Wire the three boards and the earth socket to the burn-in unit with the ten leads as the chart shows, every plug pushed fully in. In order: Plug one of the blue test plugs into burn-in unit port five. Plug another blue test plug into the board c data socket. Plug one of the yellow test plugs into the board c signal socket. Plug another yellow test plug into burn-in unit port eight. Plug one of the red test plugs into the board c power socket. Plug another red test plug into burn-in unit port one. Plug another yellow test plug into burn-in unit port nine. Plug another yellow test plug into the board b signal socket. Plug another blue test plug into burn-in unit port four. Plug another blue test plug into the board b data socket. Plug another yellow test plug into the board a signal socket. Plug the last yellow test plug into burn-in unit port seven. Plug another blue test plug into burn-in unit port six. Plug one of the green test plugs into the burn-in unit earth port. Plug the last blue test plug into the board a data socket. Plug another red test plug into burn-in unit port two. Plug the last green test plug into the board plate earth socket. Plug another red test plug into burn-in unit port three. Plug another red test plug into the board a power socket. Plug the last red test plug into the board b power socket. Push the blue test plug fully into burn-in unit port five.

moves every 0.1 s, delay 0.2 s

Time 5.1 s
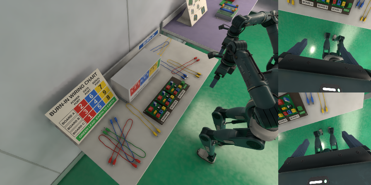C556 R646684457501600499564500577110e713642488 L610670383501600500564500577110e622629311

hold
R500498500 L500498500
R500492500e500492500 L500492500e500492500
R500484500e500484500 L500484500e500484500
R500478500e500478500 L500478500e500478500
R500474500e500477499 L500474500e501477501
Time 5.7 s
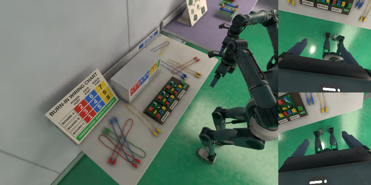C556 R646682457501600499564500577110e713641488 L610667383501600500564500577110e622628311

R500474500e500477499 L500474500e501477501
R500477500e500478500 L500477500e500478500
R500479500e500478500 L500479500e500478500
R500479500e500479500 L500479500e500478500
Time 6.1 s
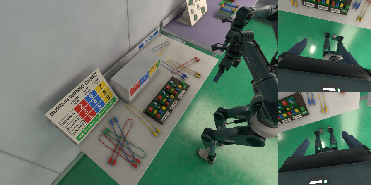C556 R646671457501600499564500577110e713632487 L610657383501600500564500577110e623619312

R500479500e500479500 L500479500e500479500
R500479500e500479500 L500479500e500479500
R500479500e500479500 L500480500e500479500
R500483500e500480501 L500483500e499480499
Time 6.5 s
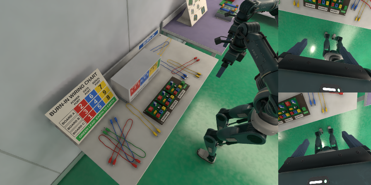C556 R646662457501600499564500577110e713623487 L610648383501600500564500577110e623610312

R500490500e500485502 L500489500e498485499
hold
L500500500
hold
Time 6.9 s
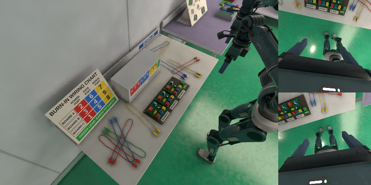C556 R646656457501600499564500577110e713615488 L610642383501600500564500577110e622602311

hold
hold
B501501500
B505505501
B510511502
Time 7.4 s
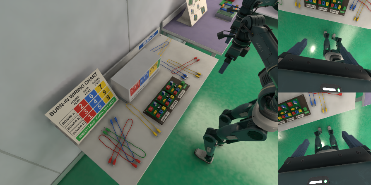C556 R646656457501600499564500577110e713614488 L610642383501600500564500577110e622601311

B516518503
B522524504
B526528504
B529532505
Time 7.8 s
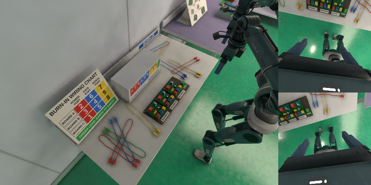C556 R639656455500600499563500577110e707614487 L603642381500600500563500577110e617601310

B531534505
B533536506
B533536506
B533536506
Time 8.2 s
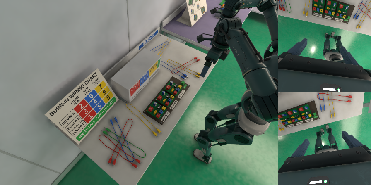C556 R619656452501600499562500578110e688614484 L584642377501600500562500578110e600601306

B531534505
B528530505
B524526504
B519521503
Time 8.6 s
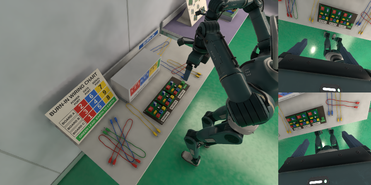C556 R597657447501600499561500579110e665614481 L564642372501600500561500579110e581601301

B514515502
B508509502
hold
hold
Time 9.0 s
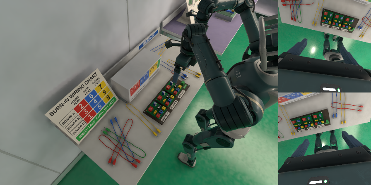C556 R586657445501600500560500580110e652614479 L553642369501600500560499580110e569601298

hold
hold
hold
hold
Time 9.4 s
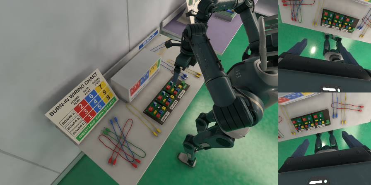C556 R586656444501600499560500580110e651614478 L553642369501600500560500580110e569601298

hold
R501504501501505501460 L497507498500503501460
R501510502502512502460 L491516494501507501460
R502519504503522503460 L484529489501511501460
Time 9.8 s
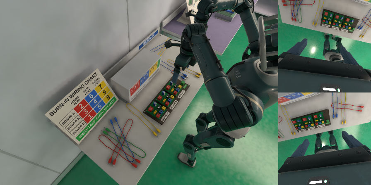C556 R586657444501600500561500580110e651614478 L553642369500600500560500580110e568601298

R503527505503530503460 L478540485502515502460
R504533507503535503460e507500503 L475547483502517502460
R505535507503537502460e504499501 L474548482502517502460
R505536507502538501460e501501501 L473549482502517502460
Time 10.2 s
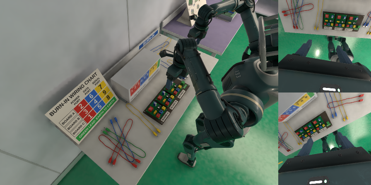C556 R587664446498600504581500559082e653615480 L547653365499600502572500570082e564609292

R505536507501538501460e498503502 L473549482502517502460
R504537508501537500468e496504501 L474549482501517502467
R505538508501537500500 L475547482501517501500
R505539508502537500500 L478542484501516501500
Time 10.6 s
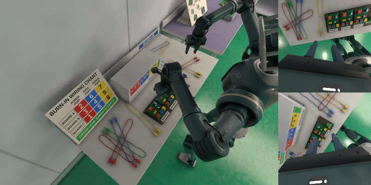C556 R589681449500600509600500501041e654615481 L535676357497600506588499547042e558625283

R505537508503537499500 L482534487500513501500
R505538507504537498500 L488523492500509501500
R505538508505537497500e482506494 L493513495500506500500
R505538507505537496500e479508493 L496505498
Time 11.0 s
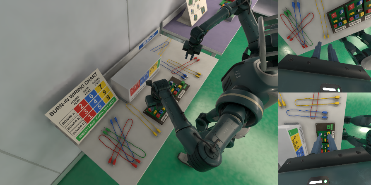C556 R591695452506599510590499456023e650618481 L527691351498600508596500528022e557638278

R504537507505537495500e479514496 L499502499
R504538507504536493500e480527502
R504538508503536492500e484537508
R505537508503536490500e487540509
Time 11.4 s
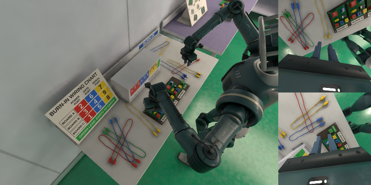C556 R593714455520597511548500412023e642622479 L525695350498600508597500523022e557639278

R505536508502536490500e489537506
R505536507500535490500e494539507
R504535507499535491500e498540508
R504534507498536492500
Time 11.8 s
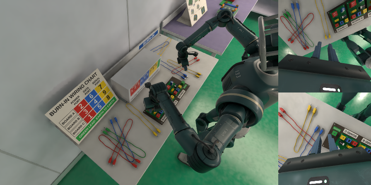C556 R595729459538593499497500400023e636638481 L525695350498600508597500523022e557639278

R504533506497536494500
R504529505497531496500e512529510
R503524505498525498500e514526509 Le500501500
R502519503499517499500e510518506
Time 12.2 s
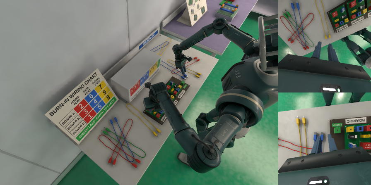C556 R597744461541588474447500415023e636654485 L525695350498600508597500523022e557639278

R500513501500509500500e504510502
R500507500
hold
R500501500500500500500
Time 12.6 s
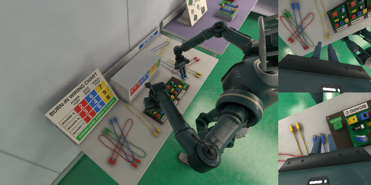C556 R598751462536586465430500428023e640662487 L525695350498600508597500523022e557640278

hold
hold
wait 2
R503505504500499500500
R506510508500498500500
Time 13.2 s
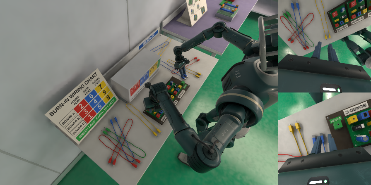C556 R598751462536586465430500428023e640662487 L525695350498600508597500523022e557639278

R507517508500498500500
R505520506
R503520503500499500500
R501517502
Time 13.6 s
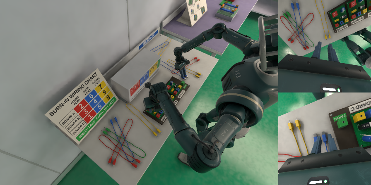C556 R600756465537586466432500427023e641665487 L525695350498600508597500523022e557639278

R500512501
R500507501
hold
hold
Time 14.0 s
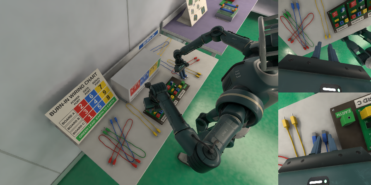C556 R600763466537586466432500426023e640669486 L525695350498600508597500523022e557639278

R500500500500500500478
hold
hold
hold
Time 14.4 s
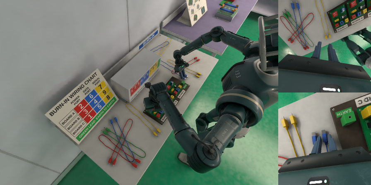C556 R600763466537586466432500426016e640670486 L525695350498600508597500523022e557639278

hold
hold
R499491500
R499479499500499501500
R498461499501496501500
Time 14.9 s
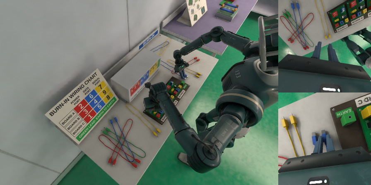C556 R600763466537586466432500426013e640670486 L525695350498600508597500523022e557639278

R496448498501493500500
R492441495501487500500
R489441493501482501500e491463494
R484445490501476502500e487466489
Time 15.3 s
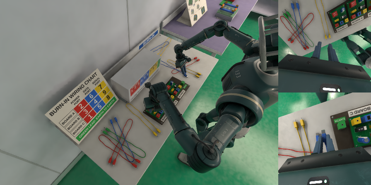C556 R599748465538587469437500423013e642660488 L525695350498600508597500523022e557639278

R481450489502471503500e483471485
R478460487502467505500e482477483
R475469486502465507500e483480482
R473478485501464509500e484485483
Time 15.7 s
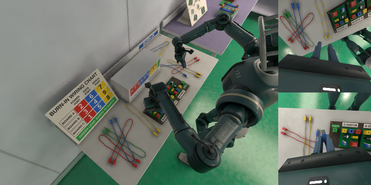C556 R592723461542590488472500404013e637646484 L525695350498600508597500523022e557639278

R472484485499463509500e486489485
R472490485498463508500e487493486
R472494484497462508500
R471497484497462506500
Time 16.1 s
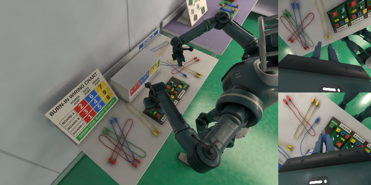C556 R580714455532594508525500403013e630639477 L525695350498600508597500523022e557639278

R471498483498462504500
R470500483499462502500
R470500483500462500500
R471501484503462499500
